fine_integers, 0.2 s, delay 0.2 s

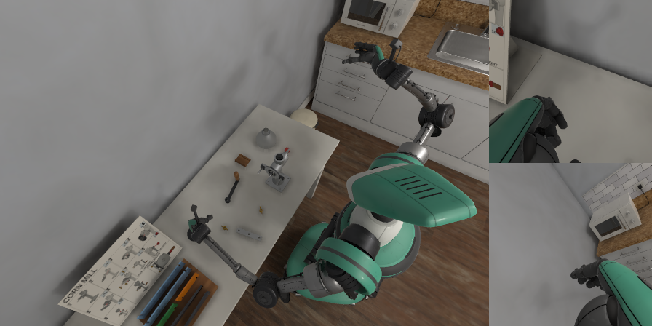R 405 -443 625, 96 6 -27, 6 -100 -2, 96, tips 15 -12 123, 21 106 124, 4 106 125, -13 107 122, -28 104 102. L 629 343 123, 13 -65 -75, -72 -58 38, 27, tips 16 -17 106, 16 -76 107, 6 -43 74, -10 -40 66, -22 -39 60. Base. Camera 157 447 1257, 38 -35 -86, -78 -62 -9
40461,-44269,62470,-24586,-509,-18646,9600,1494,-1203,12306,2111,10566,12424,394,10634,12532,-1255,10670,12162,-2815,10437,10222,62902,34313,12267,23066,-9189,5147,2748,1602,-1744,10636,1614,-7640,10707,625,-4345,7419,-977,-4049,6640,-2167,-3937,5997,0,0,0

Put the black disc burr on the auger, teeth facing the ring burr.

40451,-44272,62471,-24584,-510,-18648,9600,1492,-1200,12307,2113,10562,12425,393,10631,12533,-1256,10666,12164,-2816,10434,10224,64920,40043,9594,25958,-9592,3859,2719,1592,-1698,10607,1605,-7568,10750,625,-4343,7479,-978,-4054,6645,-2152,-3946,5996,-4,-7,-2
